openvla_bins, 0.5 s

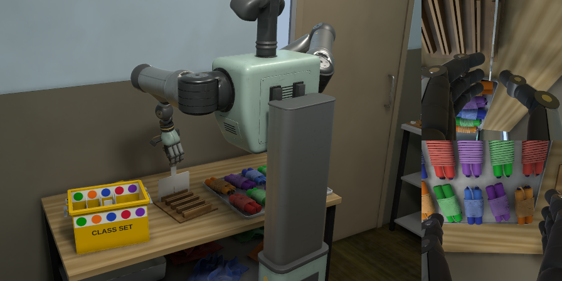R 215 -9 2007, 1 94 34, -83 20 -53, 126, tips 0 -75 145, 23 74 147, 0 74 147, -23 74 147. L -167 84 1984, 12 89 43, -60 -28 75, 19, tips 0 19 145, 23 -18 146, 0 -17 146, -23 -18 146. Base. Camera 963, -1 -94 -35

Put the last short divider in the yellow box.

128 128 128 128 128 128 255 128 128 128 128 128 128 128 128 128 128 128 128 128 144 134 128 128 128 37 128 128 128 128 128 128 128 128 128 128 128 128 128 128 128
